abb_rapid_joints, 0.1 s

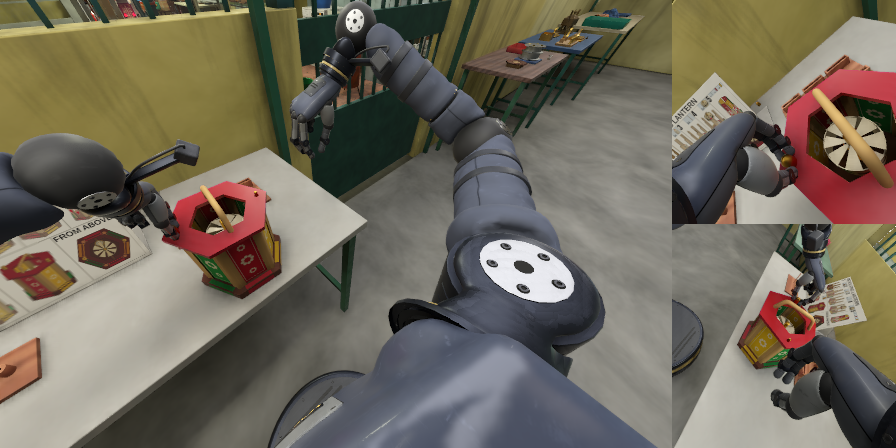R joints 81 66 -53 92 117 -95 -47, 481 -320 271, 0 0 -100, 17 99 0, 14, tips 15 32 124, 24 61 126, 7 61 125, -10 40 66, -21 40 59. L joints 104 21 -92 107 66 -86 86, 527 3 208, 0 0 -100, -100 2 0, 13, tips 15 -31 124, 24 -59 125, 6 -59 125, -10 -40 66, -21 -40 59. Torso joints 588. Base. Camera 109 -52 537, 49 -44 -75, -66 -75 0
T_ROB_R: MoveAbsJ [80.9,65.5,-52.7,91.7,116.9,-95.3,-46.7], vmax, fine, tool0;
T_ROB_R: g_MoveTo 13.8;
T_ROB_R: Set_thumb [14.7,32.5,124.3];
T_ROB_R: Set_index [23.6,61.4,125.7];
T_ROB_R: Set_middle [6.5,61.1,125.1];
T_ROB_R: Set_ring [-9.7,40.4,65.9];
T_ROB_R: Set_little [-21.0,39.5,59.3];
T_ROB_L: MoveAbsJ [103.6,21.5,-91.9,106.9,65.9,-85.9,85.7], vmax, fine, tool0;
T_ROB_L: g_MoveTo 13.4;
T_ROB_L: Set_thumb [15.4,-30.5,124.3];
T_ROB_L: Set_index [23.9,-59.3,125.4];
T_ROB_L: Set_middle [6.5,-58.7,125.3];
T_ROB_L: Set_ring [-9.7,-39.8,65.7];
T_ROB_L: Set_little [-21.1,-39.6,59.1];
Set_torso [588.1];
Set_base [0.0,0.0,0.0];

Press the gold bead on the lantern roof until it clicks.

T_ROB_R: g_MoveTo 13.2;
T_ROB_R: Set_thumb [14.8,32.1,124.3];
T_ROB_R: Set_middle [6.5,60.6,125.0];
T_ROB_R: Set_ring [-9.8,40.4,65.7];
T_ROB_R: Set_little [-20.7,39.5,59.3];
T_ROB_L: MoveAbsJ [103.8,21.4,-91.6,106.9,66.3,-86.2,85.6], vmax, fine, tool0;
T_ROB_L: g_MoveTo 11.6;
T_ROB_L: Set_thumb [15.4,-32.6,124.3];
T_ROB_L: Set_index [23.8,-57.8,125.0];
T_ROB_L: Set_middle [6.6,-59.9,125.3];
T_ROB_L: Set_ring [-9.7,-40.8,64.7];
T_ROB_L: Set_little [-21.3,-40.0,58.9];
